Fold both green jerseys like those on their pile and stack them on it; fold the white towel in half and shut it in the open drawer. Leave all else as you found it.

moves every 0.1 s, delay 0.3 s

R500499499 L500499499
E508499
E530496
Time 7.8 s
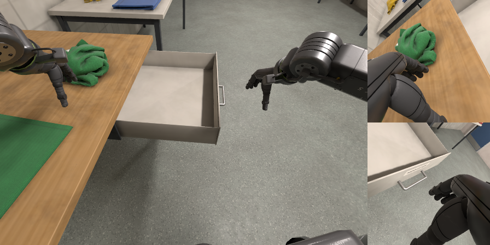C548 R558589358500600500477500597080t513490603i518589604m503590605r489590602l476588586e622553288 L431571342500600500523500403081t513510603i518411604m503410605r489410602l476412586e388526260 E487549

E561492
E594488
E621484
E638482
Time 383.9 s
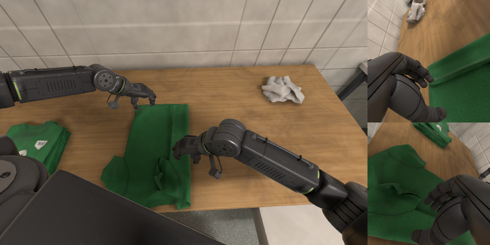C555 R509635312499600501406499535042t512512605i518566605m503567605r490567602l477568592e595600265 L465633365499600508408502460042t513488604i518433605m503434605r489433602l477431592e395561304 E522555

R535495509500509499500t500499500l500501500 L496494490499496499500t500501500m500499500r500499500
R535495510500509499500 L497494490499496500500
R535495511500509500500i500501500r500501500 L497495490499496500500t500501500i500499500
R535495512500509500500 L497495491498496500500
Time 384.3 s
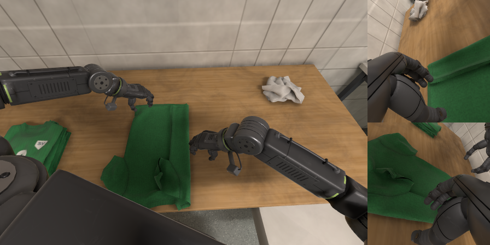C555 R521633315499600501410499544043t512512605i518567605m503568605r490568602l477569592e603597261 L463631361499600506411502455043t513489604i518433605m503433605r489433602l477430592e393559301 E522555

R535495512500509500500t501499500m500501500l500501500 L497495491498496500500t500501500i500499500m500499500r500499500l500499500
R535495513500510500500r500501500 L497495491498496500500
R535496513500510500500t500498500i500501500 L498495492t500501500i500499500
R535497514500510500500t500499500 L498496492499497500500
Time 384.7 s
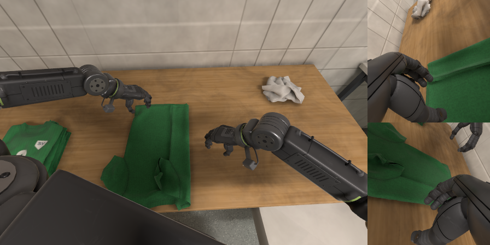C555 R533632320499600500416499554044t512511605i518568605m503568605r490569602l476570592e608594257 L462629358499600504413502451045t513489604i518432605m503432605r489432602l477430592e391558299 E522555

R535497514500510499500t500499500m500501500r500501500 L498497492498497500500t500501500m500499500r500499500
R533498514500509499500 L498498493498497500500
R530498512501508500500 L499498494498497500500
R524498510501507500500 L499498495
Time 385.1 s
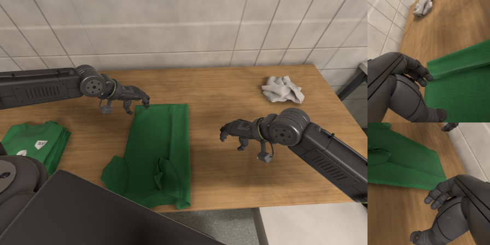C555 R544631324499600500422499563046t513510605i518569605m503569605r490569602l476571592e611593254 L461628356499600503415501448046t512490604i518431605m503431605r489431602l477429592e390557297 E522555

R518499507500505500500 L499499496499498500500
R511499504500503500500
hold
hold
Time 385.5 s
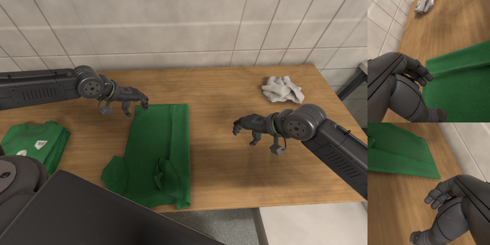C555 R555630329500600500429499571047t513510605i518569605m503569605r490570602l476571592e614590252 L460628354499600501417500445047t512490604i518431605m503430605r489430602l477429592e389556296 E522555

hold
hold
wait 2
L501500500
hold
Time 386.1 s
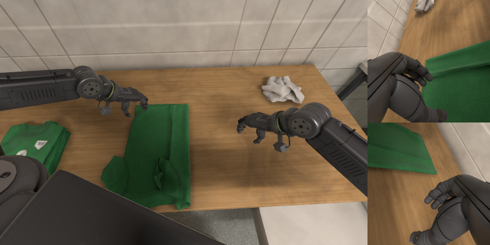C555 R557630330500600500431500572047t513510605i518569605m503569605r490570602l476571592e614590252 L460628354499600500417499444047t512490604i518431605m503430605r489430602l477429592e389556296 E522555

hold
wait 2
B499504504
B494515514
B489528527
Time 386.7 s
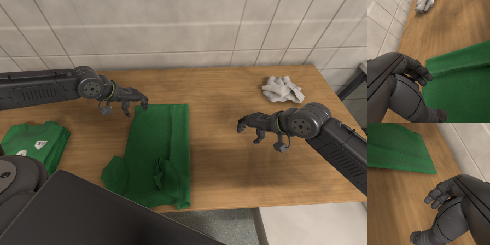C555 R557630330500600500431500572047t513510605i518569605m503569605r490570602l476571592e614590252 L460628354499600500417499444047t512490604i518431605m503430605r489430602l477429592e389556296 E522555

B484539538
B482544544
B483543542
B487534533
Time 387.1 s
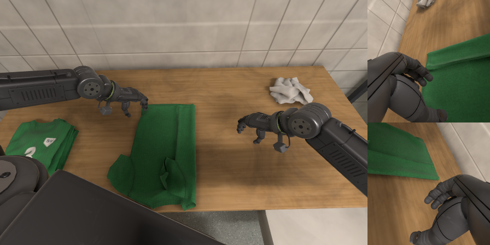C555 R556631330499600500431499572047t513510605i518569605m503569605r490570602l476571592e611590252 L459627354498600500417499444047t512490604i518431605m503430605r489430602l477429592e386556296 E522555

B492521521
hold
hold
hold
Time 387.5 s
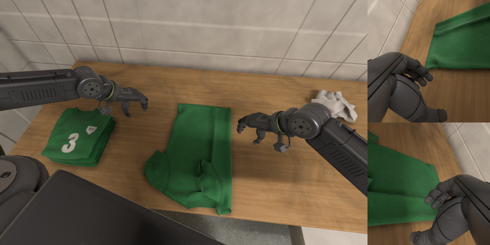C555 R559630330500600500431500572047t513510605i518569605m503569605r490570602l476571592e617590252 L462628354500600500417500444047t512491604i518431605m503430605r489430602l477429592e392556295 E522555

hold
hold
hold
hold
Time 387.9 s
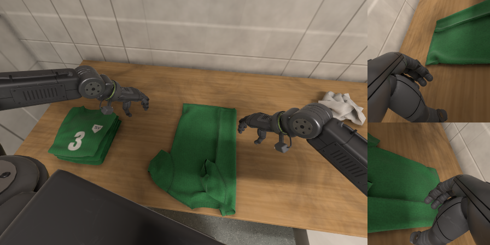C555 R557631330499600500431499572047t513510605i518569605m503569605r490570602l476571592e613590252 L460628354499600500417499444047t512491604i518431605m503430605r489430602l477429592e388557296 E522555

hold
hold
R501503499e500504501 L501503499e500504501
R499510499e500511501 L499511499e500512501
